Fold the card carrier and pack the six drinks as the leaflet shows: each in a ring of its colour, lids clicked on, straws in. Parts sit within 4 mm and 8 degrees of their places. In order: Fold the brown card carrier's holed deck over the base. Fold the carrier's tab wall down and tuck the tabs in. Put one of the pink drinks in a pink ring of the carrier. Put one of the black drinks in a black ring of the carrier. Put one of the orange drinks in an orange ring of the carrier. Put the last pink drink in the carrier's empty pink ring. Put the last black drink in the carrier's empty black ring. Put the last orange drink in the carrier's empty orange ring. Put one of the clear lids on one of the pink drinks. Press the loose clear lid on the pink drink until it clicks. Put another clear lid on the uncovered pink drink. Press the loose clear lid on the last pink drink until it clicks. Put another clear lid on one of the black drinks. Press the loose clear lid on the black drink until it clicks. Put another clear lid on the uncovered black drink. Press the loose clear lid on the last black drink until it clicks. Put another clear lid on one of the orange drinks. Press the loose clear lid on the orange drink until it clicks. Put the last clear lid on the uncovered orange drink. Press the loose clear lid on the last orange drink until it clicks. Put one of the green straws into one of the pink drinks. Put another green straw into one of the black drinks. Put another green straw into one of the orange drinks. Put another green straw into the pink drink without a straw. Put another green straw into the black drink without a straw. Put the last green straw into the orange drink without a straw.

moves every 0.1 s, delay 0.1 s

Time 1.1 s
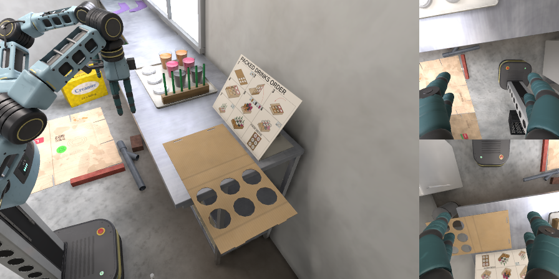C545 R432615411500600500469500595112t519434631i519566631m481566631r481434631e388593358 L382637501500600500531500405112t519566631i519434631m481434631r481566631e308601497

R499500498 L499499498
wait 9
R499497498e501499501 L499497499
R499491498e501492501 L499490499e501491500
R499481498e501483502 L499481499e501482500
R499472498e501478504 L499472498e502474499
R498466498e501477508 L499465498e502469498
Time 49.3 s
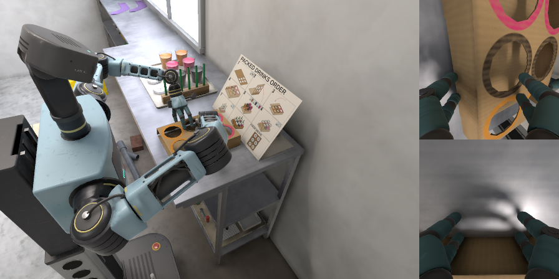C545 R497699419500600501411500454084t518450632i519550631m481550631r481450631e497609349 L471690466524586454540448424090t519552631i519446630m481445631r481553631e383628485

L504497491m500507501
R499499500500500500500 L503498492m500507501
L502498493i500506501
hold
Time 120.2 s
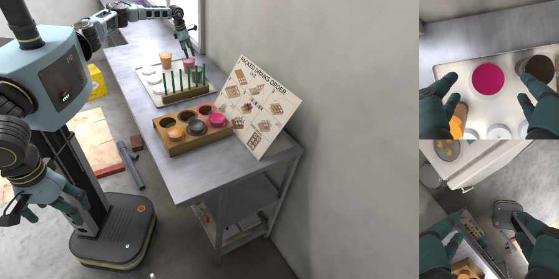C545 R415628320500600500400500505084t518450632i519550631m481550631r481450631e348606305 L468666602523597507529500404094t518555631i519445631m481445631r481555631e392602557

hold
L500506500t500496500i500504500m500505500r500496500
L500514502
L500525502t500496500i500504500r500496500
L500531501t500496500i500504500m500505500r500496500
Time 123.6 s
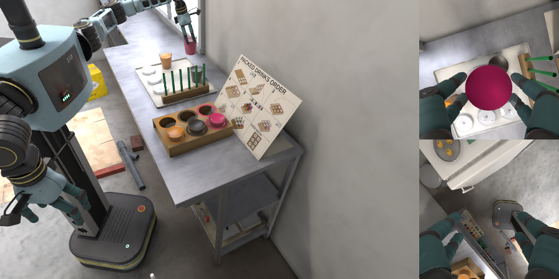C545 R415628320500600500400500505084t518450632i519550631m481550631r481450631e348606305 L474637580524597504513501401064t519540631i519459631m481459631r481539631e389599557

L516489428499513500500
L516494427499513500500
L516496426499513500500
L516498426499513500500
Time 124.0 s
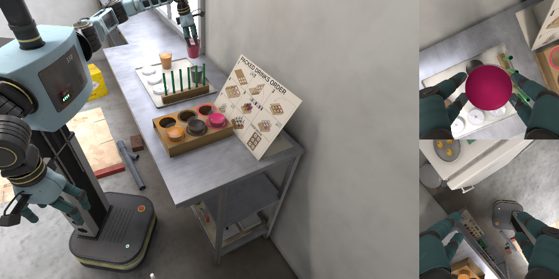C545 R415628320500600500400500505084t518450632i519550631m481550631r481450631e348606305 L480633558525597501500501400064t519540631i519459631m481459631r481539631e392599557

L516499426499513500500
L516499426499513500500
Re500500499 L516499427499513500500e532494490
L516499427499513500500e534493487
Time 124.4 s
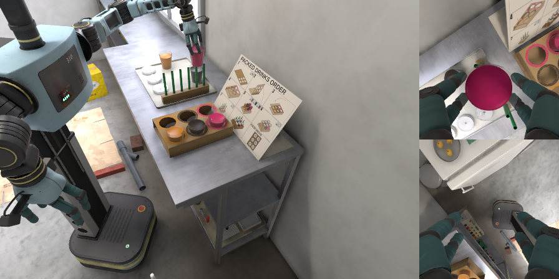C545 R415628320500600500400500505084t518450632i519550631m481550631r481450631e348606305 L485633535524597497486501401064t519540631i519459631m481459631r481539631e401598554

L516498428499512500500e536492485
L515498428500512500500e539490481
L515500429500512500500
L515505430500512500500
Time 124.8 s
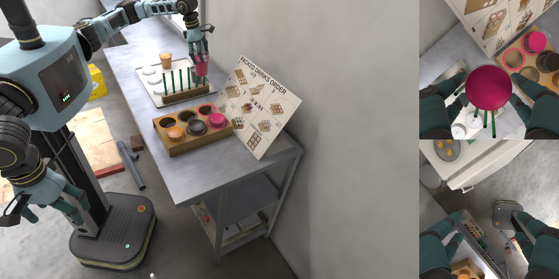C545 R415628320500600500400500505084t518450632i519550631m481550631r481450631e348606305 L491633512523597494473500404064t519540631i519459631m481459631r481539631e413596549

L514516435499511500500
L511533448499509500500
L508549463499507500500
L503558480
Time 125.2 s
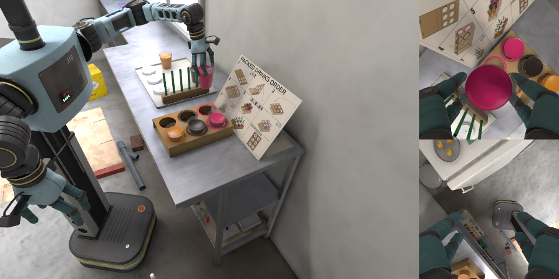C545 R415628320500600500400500505084t518450632i519550631m481550631r481450631e348606305 L495639493522597492463500407064t519540631i519459631m481459631r481539631e423596542

L500558491
L498549498499501499500
L498536500
L498521501
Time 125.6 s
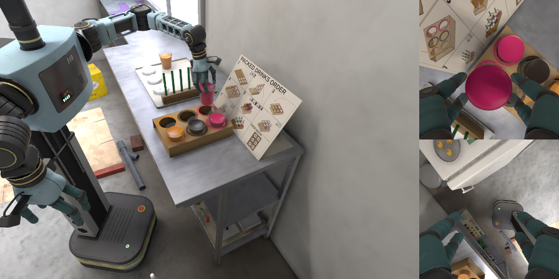C545 R415628320500600500400500505084t518450632i519550631m481550631r481450631e348606305 L496657489522597491460500408064t519540631i519459631m481459631r481539631e424601542

hold
hold
hold
hold
